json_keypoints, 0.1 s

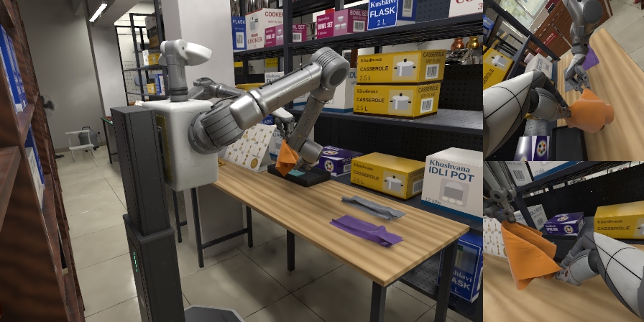R 592 -8 158, -9 74 -67, 99 12 0, 0, tips 17 41 135, 19 54 135, 7 48 68, -11 47 60. L 598 81 285, 16 5 -99, -32 95 0, 0, tips 17 -43 136, 18 -58 136, 7 -49 68, -11 -47 61. Base. Camera -340 -1016 597, 51 82 -28, 84 -54 -6
{"right": {"points": [602.2, -96.9, 238.2, 582.0, -9.3, 158.0, 601.8, -6.9, 158.1], "thumb": [16.8, 40.7, 135.1], "index": [18.8, 53.9, 135.2], "middle": [7.1, 48.3, 67.5], "ring": [-10.7, 46.9, 60.4]}, "left": {"points": [579.5, 75.1, 403.2, 595.1, 90.7, 284.8, 601.5, 71.8, 284.9], "thumb": [17.2, -43.3, 135.5], "index": [17.5, -58.3, 135.6], "middle": [6.9, -48.5, 68.0], "ring": [-10.7, -46.6, 60.6]}, "base": [0.0, 0.0, 0.000]}

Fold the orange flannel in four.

{"right": {"points": [611.3, -102.6, 264.8, 584.1, -22.4, 179.2, 603.7, -18.1, 179.3], "thumb": [19.8, 68.2, 124.2], "index": [22.5, 28.9, 123.1], "middle": [7.1, 48.3, 67.4]}, "left": {"points": [581.8, 79.0, 406.5, 594.9, 94.2, 287.8, 601.8, 75.4, 287.8], "thumb": [19.2, -55.9, 131.5], "index": [18.7, -49.2, 132.4], "middle": [6.9, -47.9, 68.3], "ring": [-10.7, -46.0, 60.5]}, "base": [0.2, 0.0, 0.000]}
